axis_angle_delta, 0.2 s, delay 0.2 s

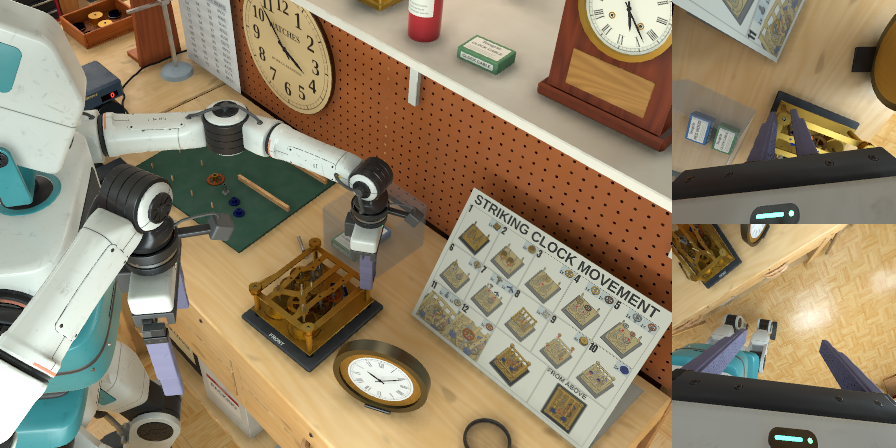R 301 -265 411, 0 0 -100, 0 -100 0, 128. L 609 88 102, 0 0 -100, -32 -95 0, 24. Base. Camera 465 -866 1199, 6 71 -70, 100 -10 -1

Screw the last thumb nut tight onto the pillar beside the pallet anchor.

right position: 0.0 0.0 0.0
left position: 0.0 0.1 0.0; rotation: -0.22 -0.92 -0.32 0.3; gripper: 3.9
base: 0.0 0.0 0.0
